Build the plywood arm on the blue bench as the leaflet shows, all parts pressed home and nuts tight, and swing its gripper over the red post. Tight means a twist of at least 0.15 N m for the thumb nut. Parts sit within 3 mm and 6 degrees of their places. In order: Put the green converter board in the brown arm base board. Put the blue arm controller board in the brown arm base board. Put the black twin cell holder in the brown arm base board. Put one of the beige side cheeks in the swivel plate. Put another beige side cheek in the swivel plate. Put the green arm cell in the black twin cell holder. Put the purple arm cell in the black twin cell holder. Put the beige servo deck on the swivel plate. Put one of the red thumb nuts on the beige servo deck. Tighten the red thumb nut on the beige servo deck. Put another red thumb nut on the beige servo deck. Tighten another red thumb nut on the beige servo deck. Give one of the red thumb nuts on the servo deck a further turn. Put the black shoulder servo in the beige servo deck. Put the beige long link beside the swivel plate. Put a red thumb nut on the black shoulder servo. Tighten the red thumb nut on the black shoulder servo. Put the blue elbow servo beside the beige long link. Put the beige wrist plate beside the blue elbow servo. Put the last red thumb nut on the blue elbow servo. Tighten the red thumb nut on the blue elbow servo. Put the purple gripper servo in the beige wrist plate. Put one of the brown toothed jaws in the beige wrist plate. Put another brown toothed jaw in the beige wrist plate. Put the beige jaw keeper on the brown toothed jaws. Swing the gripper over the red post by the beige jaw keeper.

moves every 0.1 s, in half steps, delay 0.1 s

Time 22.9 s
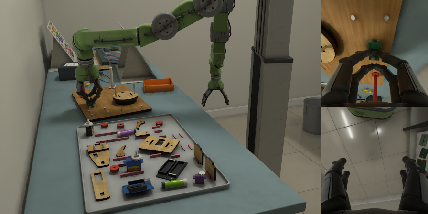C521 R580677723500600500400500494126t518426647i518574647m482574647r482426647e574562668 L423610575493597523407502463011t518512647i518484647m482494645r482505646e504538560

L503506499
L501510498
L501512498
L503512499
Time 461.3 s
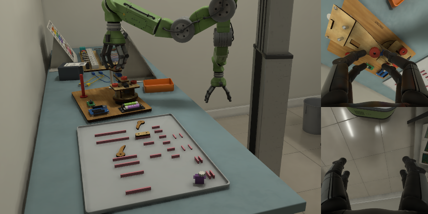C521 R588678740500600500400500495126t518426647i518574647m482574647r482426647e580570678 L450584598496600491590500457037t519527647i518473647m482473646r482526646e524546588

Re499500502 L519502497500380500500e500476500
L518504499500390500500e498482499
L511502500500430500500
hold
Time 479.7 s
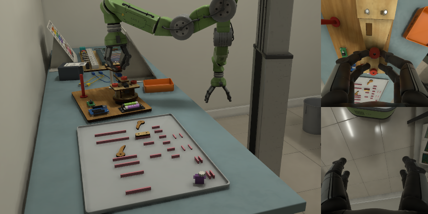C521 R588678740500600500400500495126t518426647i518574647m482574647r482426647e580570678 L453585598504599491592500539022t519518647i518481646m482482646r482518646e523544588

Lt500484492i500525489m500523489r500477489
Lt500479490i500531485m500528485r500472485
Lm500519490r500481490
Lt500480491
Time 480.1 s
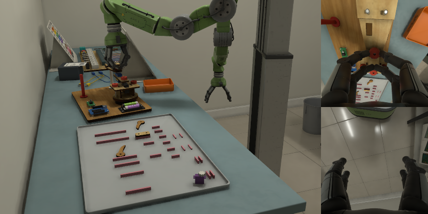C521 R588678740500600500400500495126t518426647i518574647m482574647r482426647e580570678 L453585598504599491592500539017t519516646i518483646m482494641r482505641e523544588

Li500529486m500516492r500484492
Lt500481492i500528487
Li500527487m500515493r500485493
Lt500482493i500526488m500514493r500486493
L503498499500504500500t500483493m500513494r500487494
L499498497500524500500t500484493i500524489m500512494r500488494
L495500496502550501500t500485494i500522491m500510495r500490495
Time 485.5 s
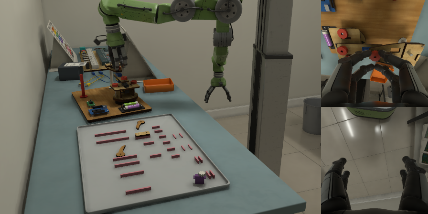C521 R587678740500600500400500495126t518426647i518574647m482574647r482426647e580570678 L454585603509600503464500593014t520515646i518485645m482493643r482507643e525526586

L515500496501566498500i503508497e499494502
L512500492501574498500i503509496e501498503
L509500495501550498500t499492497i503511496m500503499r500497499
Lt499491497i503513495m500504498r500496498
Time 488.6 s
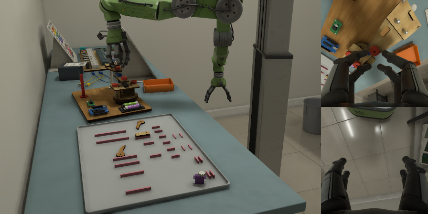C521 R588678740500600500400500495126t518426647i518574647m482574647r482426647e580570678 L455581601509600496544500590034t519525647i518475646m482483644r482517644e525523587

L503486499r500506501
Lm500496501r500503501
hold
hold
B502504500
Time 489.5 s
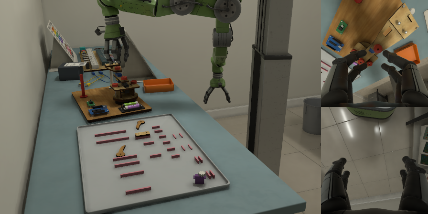C521 R584679736499600499400499495126t518426647i518574647m482574647r482426647e577570673 L453577597509600496543500590036t519526647i518474646m482474647r482526647e521520582

hold
hold
hold
hold
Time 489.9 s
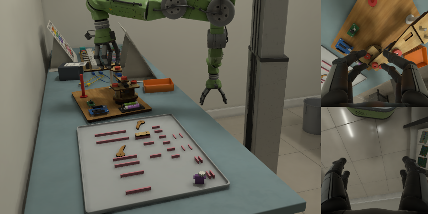C521 R578677728501600501400501495126t518426647i518574647m482574647r482426647e572570668 L446579588510600498543498590036t519526647i518474646m482474647r482526647e517520576

hold
hold
hold
hold
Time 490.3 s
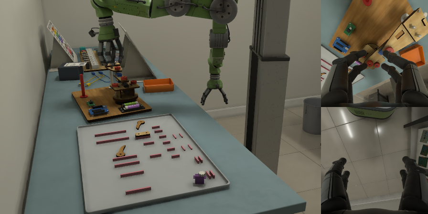C521 R580678731500600500400500495126t518426647i518574647m482574647r482426647e573570668 L448578591509600496543500590036t519526647i518474646m482474647r482526647e517520577

hold
hold
L511496490499484502500t500499500m500501500r500499500
L516500470498464504500t500495500i500504500m500505500r500495500
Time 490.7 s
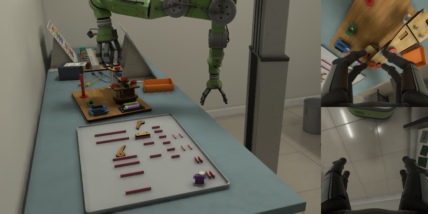C521 R580678730500600500400500495126t518426647i518574647m482574647r482426647e573570668 L447578590509600497543499590036t519526647i518474646m482474647r482526647e517520577

L520502450496446505500
L524500441495436506500t500495500i500504500m500505500r500495500
L527498440497432507500t500495500i500504500m500505500r500495500
L526498442498432505500i500504500
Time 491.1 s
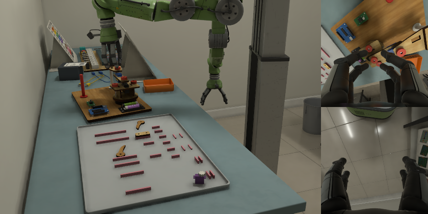C521 R580678730500600500400500495126t518426647i518574647m482574647r482426647e573570668 L451578582506600497509502600028t519521647i518477646m482479647r482521647e523524573

L523498443498432505500i500504500
L521498444498432505500t500498499m500504499r500496499
L515500443498432505500t499500500m500501500r500499500
L511500441498432504500t500501500
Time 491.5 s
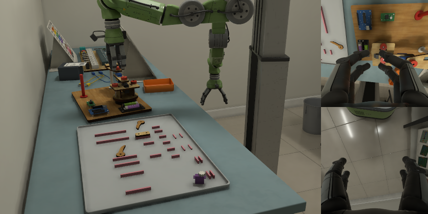C521 R580678730500600500400500495126t518426647i518574647m482574647r482426647e573570668 L456577570502600498459503591020t519517646i518481646m482483646r482517647e530529568

L507500440500432504500r500501500
L505498439499432506500m500499500r500501500
L504498436499432506500
L503498435500432504500
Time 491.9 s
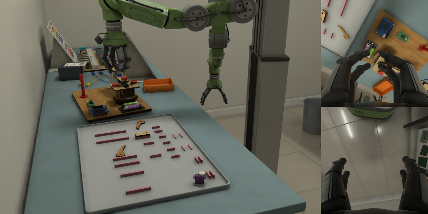C521 R580678730500600500400500495126t518426647i518574647m482574647r482426647e573570668 L457578557499600499420500560020t519518646i518482646m482483646r482517646e532533564

L503500434502432505500
L504498432502432505500
L507498431502432505500
L511498431504432506500
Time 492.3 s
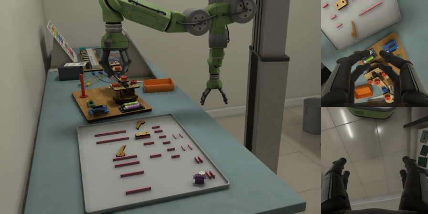C521 R580678730500600500400500495126t518426647i518574647m482574647r482426647e573570668 L457577543496600499401496514020t519518646i518482646m482483646r482517646e532536560

L514498430504432506500
L517498429505432504500
L520500430505432504500
L522500431506432505500
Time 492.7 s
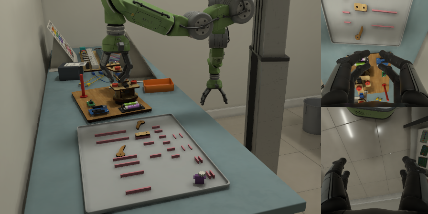C521 R580678730500600500400500495126t518426647i518574647m482574647r482426647e573570668 L460577528493600500407493464020t519518646i518482646m482483646r482517646e533539554

L527498431506432505500
L529498430506432505500
L530498432507432503500
L534498434507432503500
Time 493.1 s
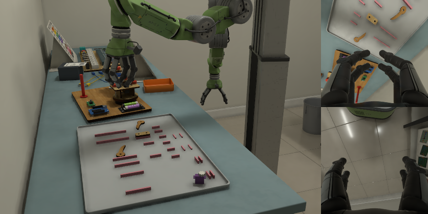C521 R580678730500600500400500495126t518426647i518574647m482574647r482426647e573570668 L465577513489599500437493423020t519518646i518482646m482483646r482517646e534542549

L537498438509432504500
L539498438509432504500
L540498441509432504500
L542500444511434505500
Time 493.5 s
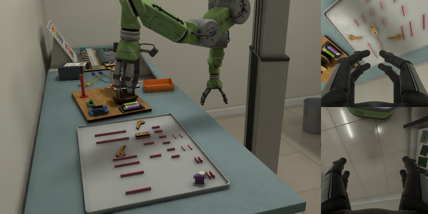C521 R580678730500600500400500495126t518426647i518574647m482574647r482426647e573570668 L472577500485599501482498402020t519518646i518482646m482483646r482517646e536544544

L543500447512434503500
L544498450512432503500
L545498452512432503500
L546498455514432504500
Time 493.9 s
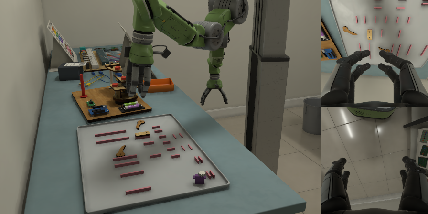C521 R580678730500600500400500495126t518426647i518574647m482574647r482426647e573570668 L480577488482598501532507405020t519518646i518482646m482483646r482517646e539546539

L547498460514434504500
L546498461514434502500
L544498461514434502500
L541500462516434503500
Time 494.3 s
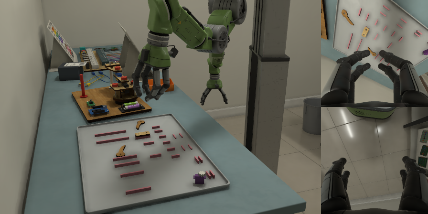C521 R580678730500600500400500495126t518426647i518574647m482574647r482426647e573570668 L490577479478598502572517433020t519518646i518482646m482483646r482517646e543548535

L538500460516434503500
L536500459516432503500
L533498456516434503500
L532498453519434502500
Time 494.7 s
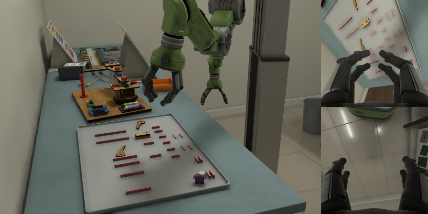C521 R580678730500600500400500495126t518426647i518574647m482574647r482426647e573570668 L498577470475597502594525478020t519518646i518482646m482483646r482517646e546549531

L531498450521434503500
L528498447519434502500
L527498444519434502500
L526498446519434502500
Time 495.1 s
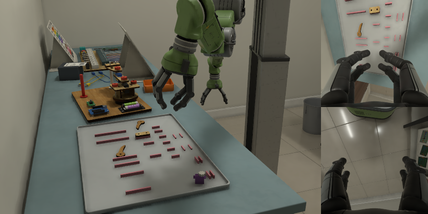C521 R580678730500600500400500495126t518426647i518574647m482574647r482426647e573570668 L504577459472596503592526528020t519518646i518482646m482483646r482517646e547548523

L527496444520434505500
L526496446521434503500
L525498450521436503500
L521498457521436503500
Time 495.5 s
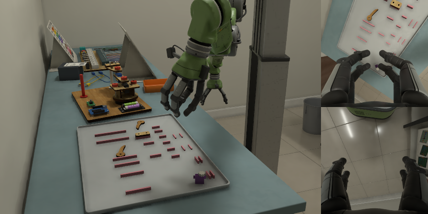C521 R580678730500600500400500495126t518426647i518574647m482574647r482426647e573570668 L509577447468595504567519572020t519518646i518482646m482483646r482517646e549546513

L516498470522434501500
L512498479522436501500
L517504466517450501500
L525512450513466501500
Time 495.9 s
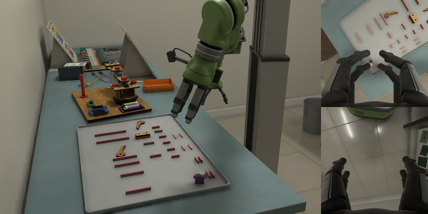C521 R580678730500600500400500495126t518426647i518574647m482574647r482426647e573570668 L513577440465594504526505596020t519518646i518482646m482483646r482517646e551543508

L520524456505482502500
L512536479
L504526495
L502508501
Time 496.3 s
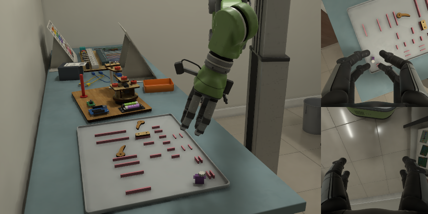C521 R580678730500600500400500495126t518426647i518574647m482574647r482426647e573570668 L516582431464593505511499599020t519518646i518482646m482483646r482517646e553539503

hold
hold
hold
hold
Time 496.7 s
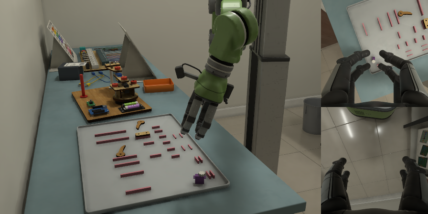C521 R580678730500600500400500495126t518426647i518574647m482574647r482426647e573570668 L516583431464593504511500599020t519518646i518482646m482483646r482517646e553539503

L501498503
hold
hold
R499506502 L498502504
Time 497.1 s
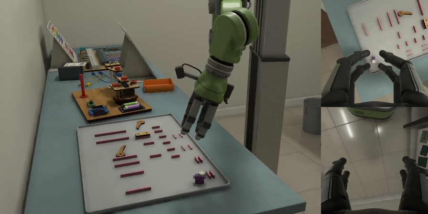C521 R580678730500600500400500495126t518426647i518574647m482574647r482426647e573570668 L516584431464593504511500599020t519518646i518482646m482483646r482517646e553540503

R500518500e500516500 L499514502e498512499
R502534501e501534498 L501532503e500528500
R502546501e500544500 L501548503e500542500
R499552502e501542507 L501550503e500546500
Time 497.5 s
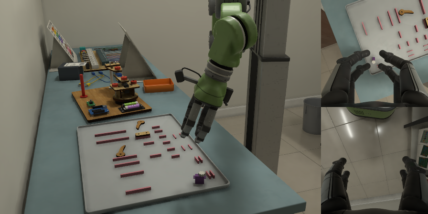C521 R580682730500600500400500495126t518426647i518574647m482574647r482426647e573574669 L516587431464593504511500599020t519518646i518482646m482483646r482517646e553542504

R499548502e499540506 L501544503e500542500
R501542503e499540502 L501538503e500540500
R501540503e501542498 L502536501e499540497
R502538501e500542496 L502538501e499542497
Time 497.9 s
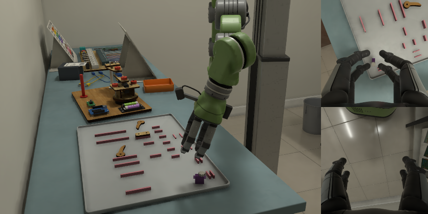C521 R580692730500600500400500495126t518426647i518574647m482574647r482426647e573582670 L516597432464593504511500599020t519518646i518482646m482483646r482517646e553552504

R500530500e499542488 L502528501e499538497
Re500526491 L499510502e499522497
hold
hold
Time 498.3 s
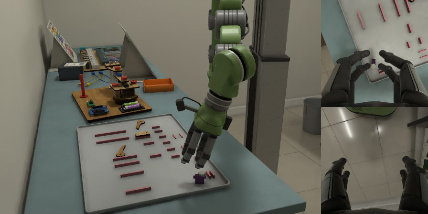C521 R580698730500600500400500495126t518426647i518574647m482574647r482426647e573590668 L516604431464593504511500599020t519518646i518482646m482483646r482517646e553559503

hold
hold
L503512499501498498500
L501524498501496498500
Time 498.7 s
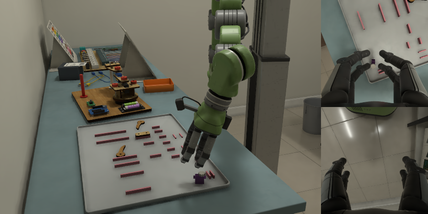C521 R580698730500600500400500495126t518426647i518574647m482574647r482426647e573590668 L516603432464593504511500599020t519518646i518482646m482483646r482517646e553559504

L501530498500494500500
L500532500
L502530501498498499500
L501524503
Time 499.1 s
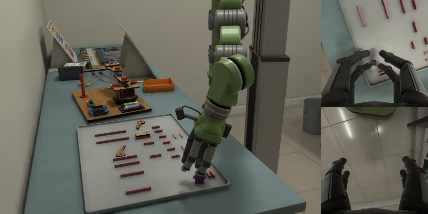C521 R580698730500600500400500495126t518426647i518574647m482574647r482426647e573590668 L516610431464593503508499600020t519518646i518482646m482483646r482517646e553560504

L501520503
L501516503
hold
hold
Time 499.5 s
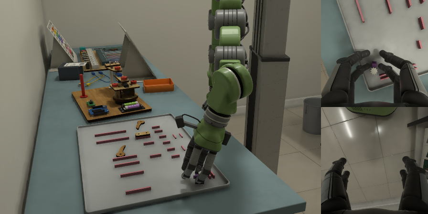C521 R580698730500600500400500495126t518426647i518574647m482574647r482426647e573590668 L516614431465593503508500600020t519518646i518482646m482483646r482517646e553561505

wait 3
Lt500498500i500502500m500502500r500497500
Lt500495500i500504500m500504500r500495500
Lm500504500
Lt500495500i500504500m500504500r500495500
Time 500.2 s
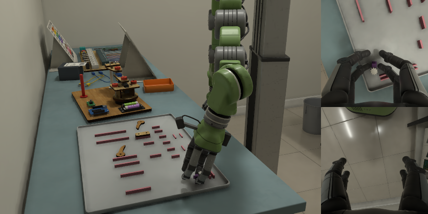C521 R580698730500600500400500495126t518426647i518574647m482574647r482426647e573590668 L516615431465593503508500600017t519516646i518483646m482484646r482515647e553561505

Lt500495500i500504500m500505500r500495500
Lt500495500i500504500r500498500
Lt500495500i500504500m500499500r500500499
Lt500495500i500504500m500499499r500500499
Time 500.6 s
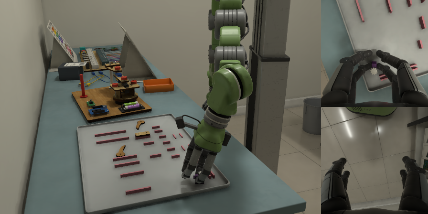C521 R580698730500600500400500495126t518426647i518574647m482574647r482426647e573590668 L516614431465593503508500600006t519510646i518488646m482487647r482512647e553561505

Lt500496500i500504500
Lt500497500i500504500
Li500505500
Lt500498499i500502499m500502499r500498499
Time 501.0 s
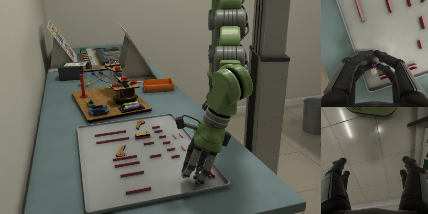C521 R580698730500600500400500495126t518426647i518574647m482574647r482426647e573590668 L516615431465593503508500600000t519505647i518491647m482486646r482513647e553561505

Lt500496498i500505497m500505498r500495498
Li500504497
Li500505498m500505499r500495499
hold
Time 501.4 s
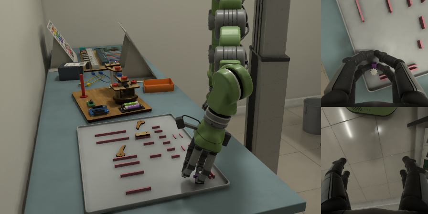C521 R580698730500600500400500495126t518426647i518574647m482574647r482426647e573590668 L516614431465593503508500600000t519505646i518492646m482486646r482512646e553561505

L500494500
L500490500
L501486503
L501480503
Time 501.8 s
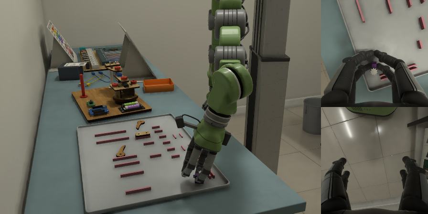C521 R580698730500600500400500495126t518426647i518574647m482574647r482426647e573590668 L516614431465593503508500600000t519505646i518492646m482487646r482512647e553561504

L501464503
L500452500
L499464502
hold
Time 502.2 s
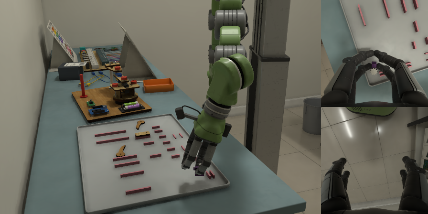C521 R580698730500600500400500495126t518426647i518574647m482574647r482426647e573590668 L516607431464593502508500600000t519505646i518492646m482487646r482512647e553560504

Li500504498
hold
L502498501
hold
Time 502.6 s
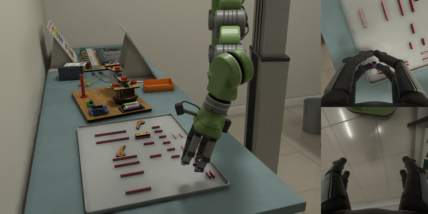C521 R580698730500600500400500495126t518426647i518574647m482574647r482426647e573590668 L516606431465593503508500600000t519505646i518492646m482487646r482512647e553559504

hold
Lt500497498
L501492503
L501466503
L500432500t500498499
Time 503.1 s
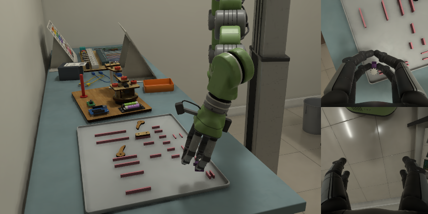C521 R580698730500600500400500495126t518426647i518574647m482574647r482426647e573590668 L516604431465593503508500600000t519505646i518492646m482487646r482512647e553559504

L500400500
L498384504
L493392516
L487408529
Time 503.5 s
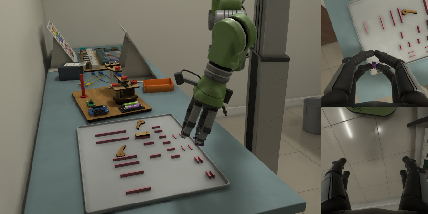C521 R580698730500600500400500495126t518426647i518574647m482574647r482426647e573590668 L516584431464593502507501600000t519505646i518492646m482487646r482512647e552554501

L483428532498506499500
Re500502500 L481456529491526496500i500503499e487460518
Re502502501 L473482521483546494500e483464523
L457494514476556494500e474478515
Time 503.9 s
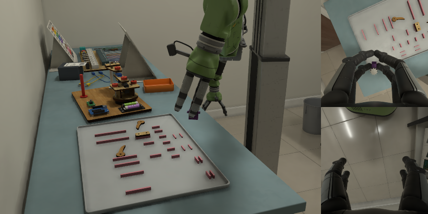C521 R580698730500600500400500495126t518426647i518574647m482574647r482426647e573590668 L512572437466594501519506598000t519505646i518492646m482487646r482512647e550547503

L441496509475560493500
L430498515475562491500
L424498523475562491500
L418498531475562491500
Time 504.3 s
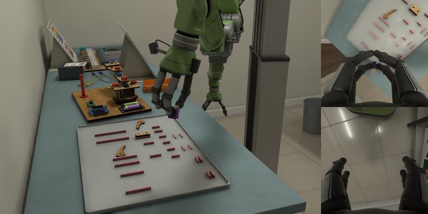C521 R580698730500600500400500495126t518426647i518574647m482574647r482426647e573590668 L499571439472596498560519578000t519505646i518492646m482487646r482512647e543544505

L414498540476562489500
L407496551478562490500
L403498560481560489500
L402498568481560489500
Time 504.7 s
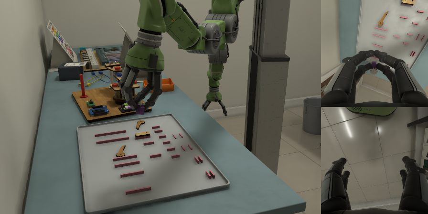C521 R580698730500600500400500495126t518426647i518574647m482574647r482426647e573590668 L480571448477597494589523539000t519505646i518492646m482487646r482512647e532543510

L402498577481560489500
L406498587483558488500
L412498594485554489500
L418496599485552489500
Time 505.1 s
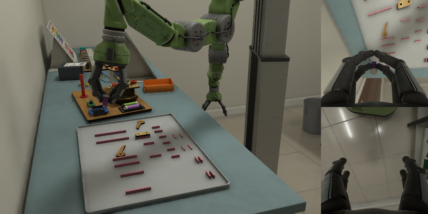C521 R579698730500600500400500495126t518426647i518574647m482574647r482426647e573590668 L459571464483598490598517494000t519505646i518492646m482487646r482512647e521542519

L426498603488550488500
Re500502500 L430496607488550488500e465484559
L437498612490550489500
L444498615490548487500
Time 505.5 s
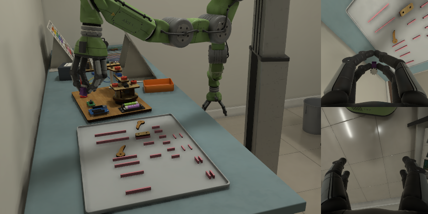C521 R579698730500600500400500495126t518426647i518574647m482574647r482426647e573590668 L443571486487598486590506457000t519505646i518492646m482487646r482512647e512540531

L451498618490546487500
L459498622492546488500
L467498623493548486500
L474498626493550486500
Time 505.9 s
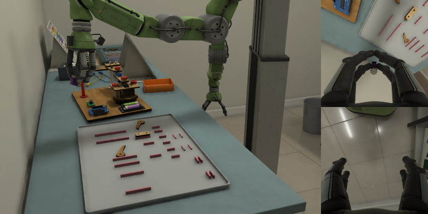C521 R579698730500600500400500495126t518426647i518574647m482574647r482426647e573590668 L433571511491598483570494429000t519505646i518492646m482487646r482512647e507538544

L480498627493550486500
L489498627494550484500
L498498626493552482500
L506498628493554482500
